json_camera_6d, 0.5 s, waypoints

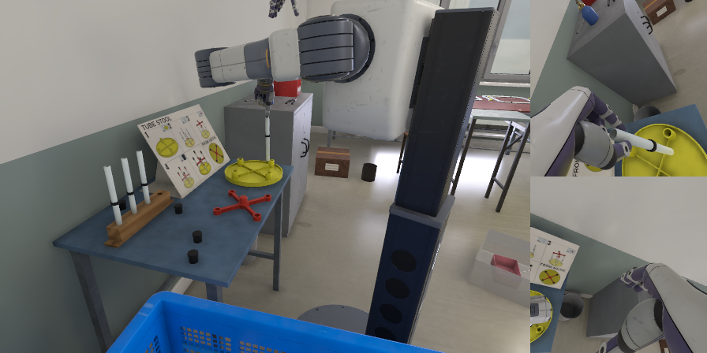R 70 -621 1149, -1 91 41, -78 -26 57, 96, tips 15 -12 123, 21 106 124, 4 106 125, -13 107 122, -28 104 102. L 9 -259 1232, -5 91 41, 1 41 -91, 5, tips 15 -31 124, 16 -57 126, 7 -45 66, -10 -42 59, -22 -41 53. Base. Camera 1273, 1 -91 -41
{"right": {"position": [0.070, -0.621, 1.149], "rotation": [-0.626, 0.313, -0.714, -0.780, -0.260, 0.570], "gripper": 0.096, "thumb": [0.015, -0.012, 0.123], "index": [0.021, 0.106, 0.124], "middle": [0.004, 0.106, 0.125], "ring": [-0.013, 0.107, 0.122], "little": [-0.028, 0.104, 0.102]}, "left": {"position": [0.009, -0.259, 1.232], "rotation": [0.999, 0.042, 0.030, 0.010, 0.415, -0.910], "gripper": 0.005, "thumb": [0.015, -0.031, 0.124], "index": [0.016, -0.057, 0.126], "middle": [0.007, -0.045, 0.066], "ring": [-0.010, -0.042, 0.059], "little": [-0.022, -0.041, 0.053]}, "base": [0.000, 0.000, 0.000]}

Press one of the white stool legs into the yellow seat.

{"right": {"position": [0.070, -0.621, 1.149], "rotation": [-0.626, 0.313, -0.714, -0.779, -0.260, 0.570], "gripper": 0.096, "thumb": [0.015, -0.012, 0.123], "index": [0.021, 0.106, 0.124], "middle": [0.004, 0.106, 0.125], "ring": [-0.013, 0.107, 0.122], "little": [-0.028, 0.104, 0.102]}, "left": {"position": [0.023, -0.269, 1.276], "rotation": [0.999, 0.043, 0.032, 0.011, 0.424, -0.906], "gripper": 0.000, "thumb": [0.017, -0.038, 0.122], "index": [0.017, -0.051, 0.124], "middle": [0.007, -0.045, 0.066], "ring": [-0.010, -0.042, 0.058], "little": [-0.021, -0.041, 0.053]}, "base": [0.000, 0.000, 0.000]}
